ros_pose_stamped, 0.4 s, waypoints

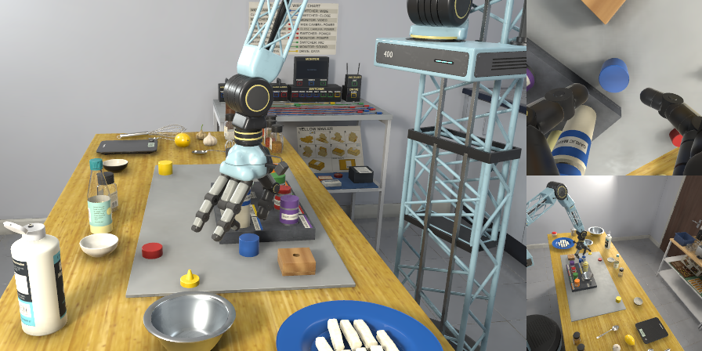R 711 137 992, -2 0 -100, 95 32 -2, 61, tips 0 -43 169, 30 123 159, 0 42 170, -30 124 157. Base. Camera 1219 1116 1455, -46 -83 -31, -88 48 2
pose: {position: {x: 0.7109, y: 0.1373, z: 0.9915}, orientation: {x: -0.583, y: -0.812, z: 0.005, w: 0.007}}
gripper: {position: 0.0613}
thumb: {thumb_x: 0.0000, thumb_y: -0.0430, thumb_z: 0.1687}
index: {index_x: 0.0303, index_y: 0.1226, index_z: 0.1589}
middle: {middle_x: 0.0000, middle_y: 0.0416, middle_z: 0.1705}
ring: {ring_x: -0.0303, ring_y: 0.1244, ring_z: 0.1569}
base: {forward: 0.0000, left: 0.0000, turn_left: 0.000}

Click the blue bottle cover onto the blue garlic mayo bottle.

pose: {position: {x: 0.7112, y: 0.1377, z: 0.9736}, orientation: {x: -0.584, y: -0.812, z: 0.000, w: 0.003}}
gripper: {position: 0.0618}
thumb: {thumb_x: 0.0000, thumb_y: -0.0434, thumb_z: 0.1688}
index: {index_x: 0.0303, index_y: 0.1254, index_z: 0.1562}
middle: {middle_x: 0.0000, middle_y: 0.0418, middle_z: 0.1711}
ring: {ring_x: -0.0303, ring_y: 0.1236, ring_z: 0.1576}
base: {forward: 0.0001, left: 0.0000, turn_left: 0.000}
